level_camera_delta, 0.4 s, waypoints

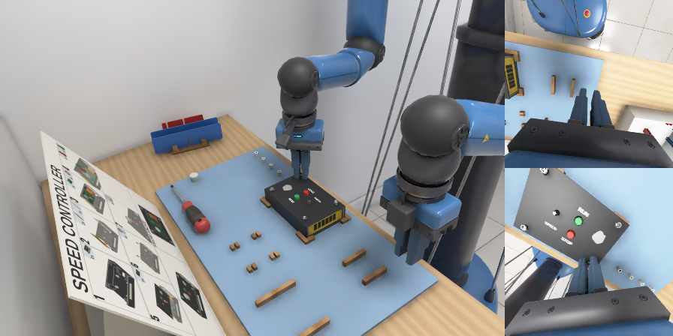R 59 507 691, 0 100 0, -97 0 26, 8. L 198 471 410, 0 100 0, 51 0 -86, 12. Camera 566, -6 57 82, 99 10 0

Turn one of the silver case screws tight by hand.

R500501500500512500515 L500500500
